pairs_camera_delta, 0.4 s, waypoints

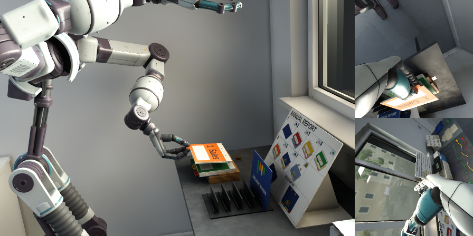R 127 -355 1152, 92 -19 34, 38 60 -70, 119, tips 21 -14 152, 30 130 154, 6 130 155. L 36 128 1816, 99 8 6, 9 -99 -11, 0, tips 21 -48 153, 33 -63 154, 9 -67 154. Base. Camera 740, -10 -95 -28

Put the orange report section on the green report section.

R: position x=+0 y=+0 z=+0 rotation rx=+0.0 ry=+0.0 rz=+0.0 thumb thumb_x=+0 thumb_y=+0 thumb_z=+0 | L: position x=+12 y=+2 z=+1 rotation rx=-0.3 ry=+0.3 rz=-0.1 thumb thumb_x=+5 thumb_y=-25 thumb_z=-11 index index_x=-3 index_y=+11 index_z=-4 middle middle_x=-1 middle_y=+12 middle_z=-6
